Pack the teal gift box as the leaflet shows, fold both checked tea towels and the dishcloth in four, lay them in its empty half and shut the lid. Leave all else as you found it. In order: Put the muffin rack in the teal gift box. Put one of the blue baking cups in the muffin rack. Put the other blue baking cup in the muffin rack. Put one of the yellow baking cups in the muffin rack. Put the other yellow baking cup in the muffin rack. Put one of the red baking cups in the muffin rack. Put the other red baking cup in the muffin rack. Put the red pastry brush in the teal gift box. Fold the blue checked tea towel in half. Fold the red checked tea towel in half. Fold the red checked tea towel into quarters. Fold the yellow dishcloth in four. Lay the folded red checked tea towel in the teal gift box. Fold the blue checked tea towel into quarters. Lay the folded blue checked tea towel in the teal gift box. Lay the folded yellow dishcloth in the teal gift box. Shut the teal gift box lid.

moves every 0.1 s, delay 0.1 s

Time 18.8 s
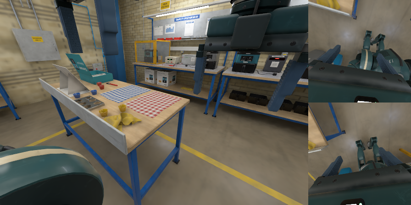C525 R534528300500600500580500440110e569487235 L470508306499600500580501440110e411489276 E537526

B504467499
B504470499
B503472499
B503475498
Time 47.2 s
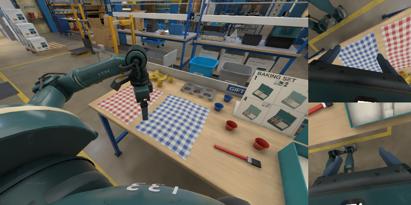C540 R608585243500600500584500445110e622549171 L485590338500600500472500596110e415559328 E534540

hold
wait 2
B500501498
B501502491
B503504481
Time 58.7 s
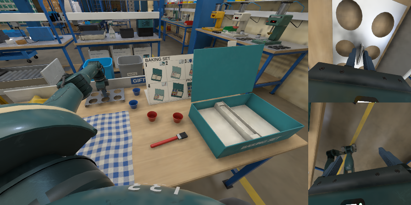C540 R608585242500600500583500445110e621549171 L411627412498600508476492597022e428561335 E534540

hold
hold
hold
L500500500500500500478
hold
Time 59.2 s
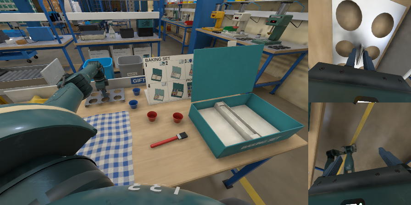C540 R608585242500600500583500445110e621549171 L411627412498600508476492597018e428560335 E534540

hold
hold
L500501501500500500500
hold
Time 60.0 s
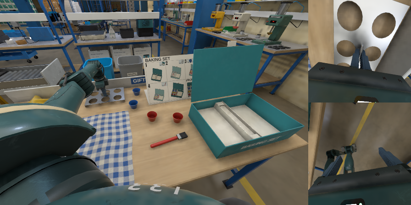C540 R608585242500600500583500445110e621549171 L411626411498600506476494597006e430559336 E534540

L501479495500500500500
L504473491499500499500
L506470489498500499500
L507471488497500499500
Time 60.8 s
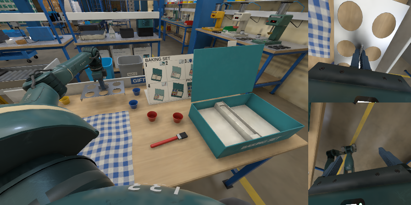C540 R608585242500600500583500445110e621549171 L416605402499600503476497597006e410556327 E534540

L511483483497500499500
L508488488
L505494494
L502497498
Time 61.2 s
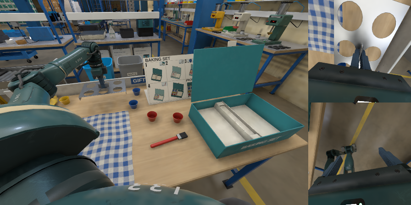C540 R608585242500600500583500445110e621549171 L421599396500600500476500597006e405553323 E534540

hold
hold
L506498490500504500500
L513497479500509500500
L520496468500513500500
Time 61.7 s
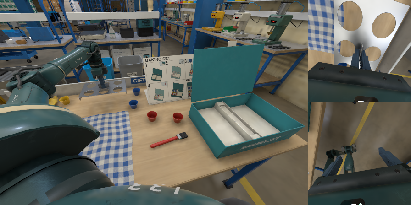C540 R608585242500600500583500445110e621549170 L423599393500600500480500598006e402552320 E534540

L525496461500516500500
L529496458500518500500
L531496459499518499500
L531497461499517499500
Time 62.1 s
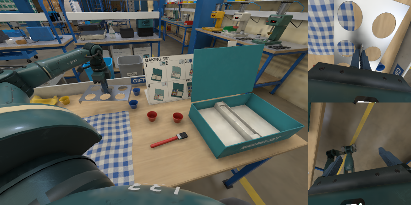C540 R608585242500600500583500445110e621549171 L432598379500600501501499600006e395547313 E534540

L532497464499518500500
L533497465499518500500
L534498467500518500500
L535498469500518500500
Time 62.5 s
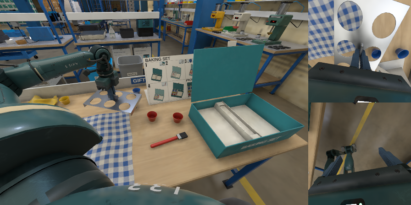C540 R608585242500600500583500445110e621549171 L446597363500600500528500596006e393545311 E534540

L535498471500518500500
L535499473499517499500
L537500475499516499500e516512517
L539499476500516500500
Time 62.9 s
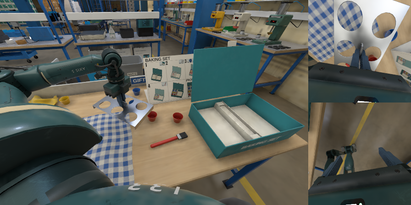C540 R608585242500600500583500445110e621549171 L462596351500600500552500585006e396549314 E534540

L540499477500517500500
L541499479500517500500
L542499480500516500500
L544499482500516499500
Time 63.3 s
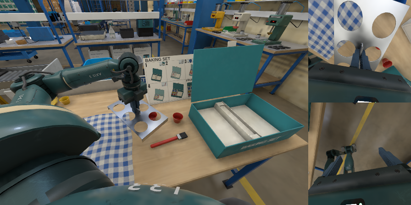C540 R608585242500600500583500445110e621549171 L479597341500600500572500569006e407556324 E534540

L546500482499516499500e545508522
L547499484499516500500e545498521
L548499486500516499500e547493518
L549499488500516499500e546488516
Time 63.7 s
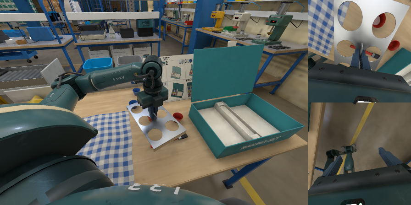C540 R608585242500600500583500445110e621549171 L499597333500600499587501550006e427561334 E534540

L548499490500516499500e548491512
L539498493500513499500
L526499495500509500500
L513499498
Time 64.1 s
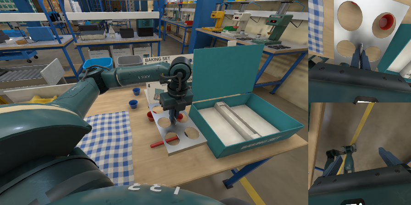C540 R608585242500600500583500445110e621549171 L519596329500600499596500529006e446557340 E534540

hold
L500499500500500499500
hold
E498501
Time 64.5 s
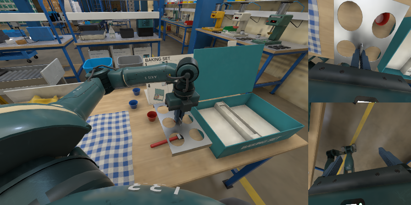C540 R608585242500600500583500445110e621549171 L523596329500600500597500525006e450557340 E534540

E482508
E456520
E434531
E431533
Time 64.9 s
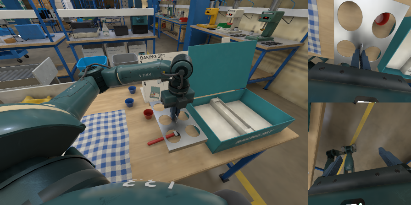C543 R606584254500600500589500454110e627548184 L512595331500600500594500535006e438556334 E528543

E450524
hold
hold
hold
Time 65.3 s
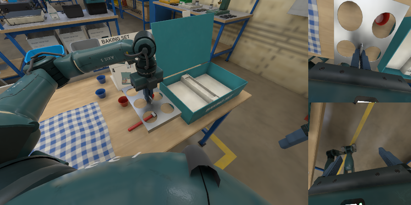C548 R598582276500600500596500473110e633546212 L490593332501600500584500554006e417554320 E516549

hold
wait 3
B502497500
B508492500
B515486500
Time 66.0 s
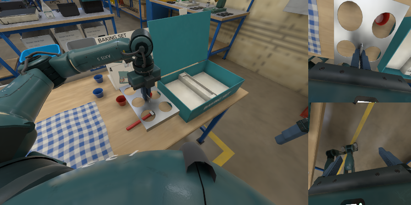C549 R598582277500600500597500474110e634546214 L490593332501600500584499554006e418554320 E516549

L501500501500500501500 B521480500
B526474500
L501499500 B530470501
B533467501
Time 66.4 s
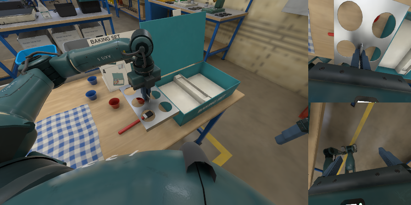C549 R598582277500600500597500474110e633546213 L489593332500600500584500554006e417554320 E516549

B535466500
B535466500
B534467501
B532468501
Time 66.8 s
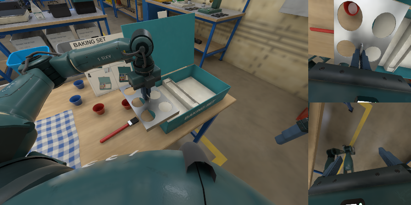C549 R598582277500600500597500474110e633546213 L489593332500600500584500554006e417554320 E516549

B529471500
B525476500
B520481500
B513487500
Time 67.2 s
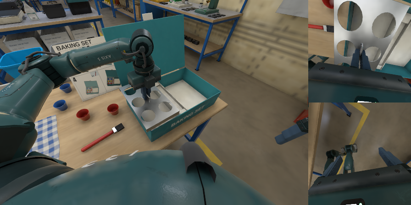C549 R598582277500600500597500474110e633546213 L489593332500600500584500554006e416554320 E516549

B507493500
hold
hold
hold
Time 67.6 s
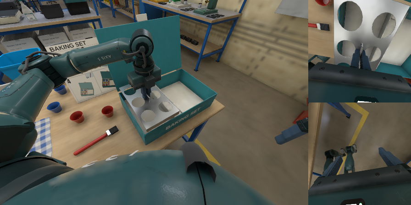C549 R598582277500600500597500474110e633546213 L489593332500600500584500554006e417554320 E516549

hold
hold
L499504502
L497509504
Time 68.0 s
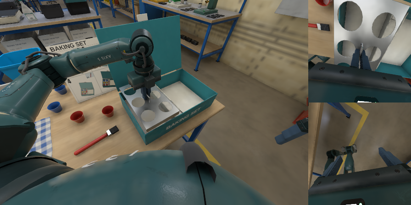C549 R598582277500600500597500474110e633546213 L489594332500600500584500554006e417554320 E516549

L496510505
L497509505
L498506503
hold
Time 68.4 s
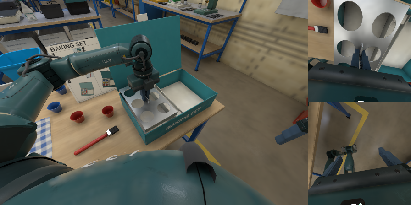C549 R598582277500600500597500474110e633546213 L488598334500600500584500554006e416556319 E516549

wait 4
L501498499
hold
hold
hold
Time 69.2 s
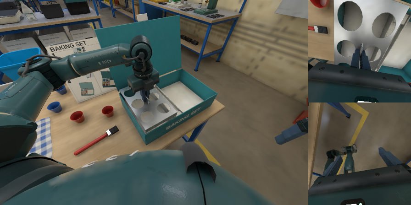C549 R598582277500600500597500474110e633546213 L488598334500600500584500554006e416556319 E516549

L500500500
L500502500
L500504500
L500505500
L500505500
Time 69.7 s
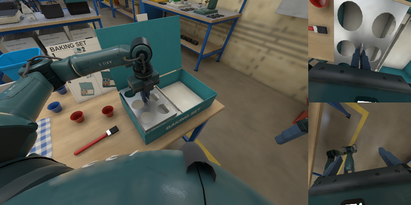C549 R598582277500600500597500474110e633546213 L488599334500600500584500554006e416556319 E516549

L500505500
L500505500
L500505500
L500505500
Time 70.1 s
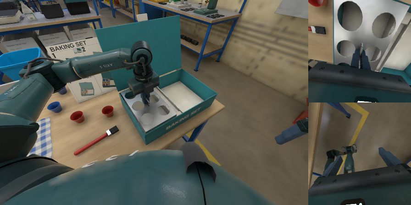C549 R598582277500600500597500474110e633546213 L488602334500600500584500554006e415558318 E516549

L500504500
L500504500
L500505500
L500505500
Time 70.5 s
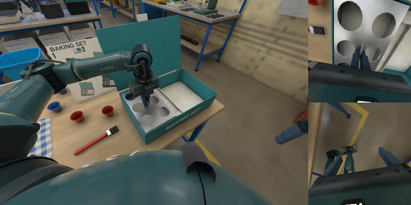C549 R598582277500600500597500474110e633546213 L488605334500600500584500554006e415559318 E516549

L500505500
L500505500
L500505500
L500504500
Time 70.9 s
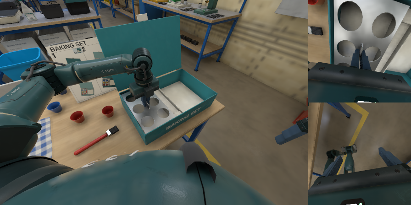C549 R598582277500600500597500474110e633546213 L488607334500600500584500554006e415560318 E516549

L500504500
L500504500
L500505500
L500505499
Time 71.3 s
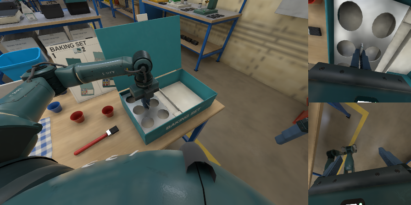C549 R598582277500600500597500474110e633546213 L488609334500600500584500554006e415561317 E516549

L500505499
L500505500
L500505500
L500504500
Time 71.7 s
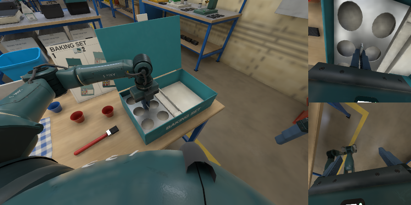C549 R598582277500600500597500474110e633546213 L488612334500600500584500554006e415562317 E516549

L500504500
L500505500
L500504500
L500499500
hold
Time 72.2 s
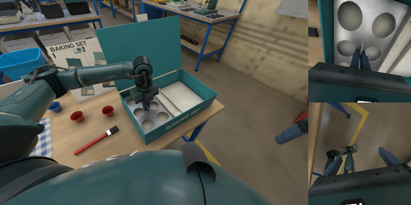C549 R598582277500600500597500474110e633546213 L488614334500600500584500554006e415563317 E516549

hold
hold
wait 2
L500500500500500500520
hold
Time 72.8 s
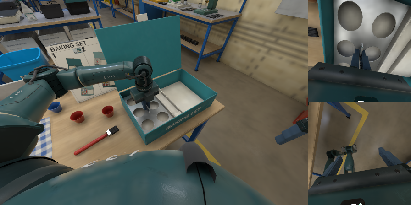C549 R598582277500600500597500474110e633546213 L488613334500600500584500554006e415563317 E516549

hold
hold
hold
hold
L500487499
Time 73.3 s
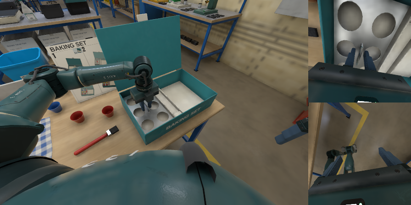C549 R598582277500600500597500474110e633546213 L488613334500600500584500554026e415563317 E516549

L500474499
L500465500
L499465500
L495475500500495500500
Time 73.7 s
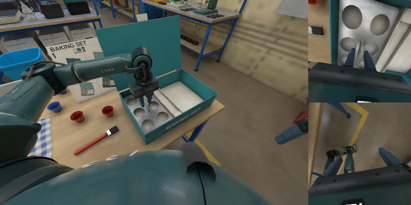C549 R598582277500600500597500474110e633546213 L488604334500600500584500554026e415559318 E516549

L490488500501489500500
L480496500502486501500
L469497500502485501500
L460497499501485501500
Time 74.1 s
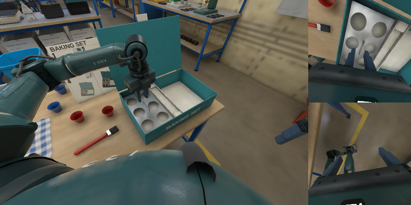C549 R598582277500600500597500474110e633546213 L483597334499600502576499565026e411555317 E516549

L454498499501484500500
L450499499501484500500
L447499499502485501500
L447499500502485501500
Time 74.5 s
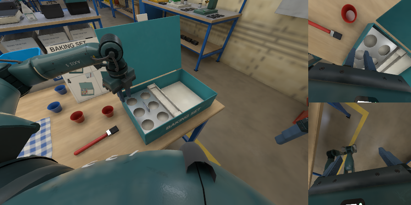C549 R598582277500600500597500474110e633546213 L464596333499600504558498581026e395553306 E516549

L449499500501485501500
L452499501501485500500
L455500501502485500500
L456501502503484500500
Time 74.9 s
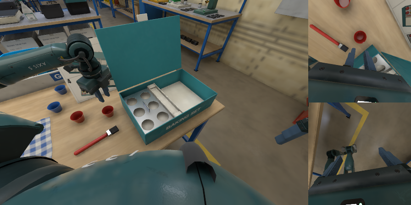C549 R598582277500600500597500474110e633546213 L441596333497600506538496592026e380548290 E516549

L455502502503484500500
L452502503503485500500
L450503504502485500500
L450504504502485499500
